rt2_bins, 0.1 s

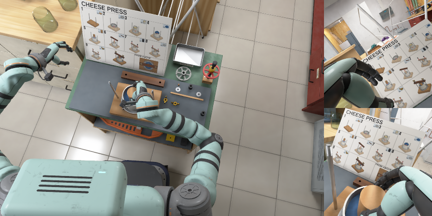R 466 -7 168, 9 49 -86, 98 -18 0, 48, tips 13 7 105, 18 67 105, 3 68 106. L 565 252 266, 24 -34 -91, -94 16 -31, 38, tips 13 -14 105, 18 -65 106, 3 -65 105. Base. Camera 132 -151 1069, 29 2 -96, 6 -100 0

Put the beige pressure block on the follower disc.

0 128 126 133 128 128 128 67 128 128 128 128 129 128 128 129 128 132 116 115 124 133 127 103 128 128 128 128 128 128 128 128 128 128 128 128
